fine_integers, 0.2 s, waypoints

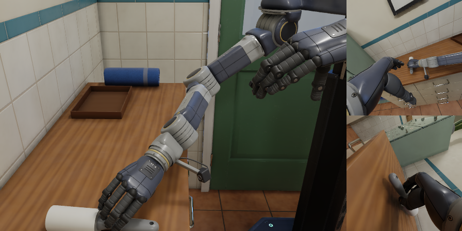R 782 -116 30, 65 -20 -74, 69 57 45, 17, tips 15 32 124, 21 65 125, 4 64 126, -12 59 122, -28 61 110. L 542 72 300, 5 -33 -94, -82 53 -23, 96, tips 15 12 123, 21 -106 124, 4 -106 125, -13 -107 122, -28 -104 102. Camera 1016 293 487, -62 -65 -44, -73 69 0
78176,-11626,2966,11846,20976,2022,1692,1492,3210,12356,2089,6451,12527,424,6353,12554,-1232,5882,12152,-2762,6115,10964,54190,7239,30022,13888,-26520,4936,9600,1500,1195,12310,2112,-10563,12425,397,-10616,12531,-1257,-10692,12153,-2815,-10435,10223

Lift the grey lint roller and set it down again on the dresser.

78171,-11627,2978,11855,20979,2024,231,1713,5139,11679,2024,5329,12201,472,5606,12313,-1233,5874,12154,-2756,6109,10965,54187,7215,30026,13889,-26531,4944,9600,1500,1195,12310,2112,-10563,12425,397,-10616,12531,-1257,-10692,12153,-2815,-10435,10223
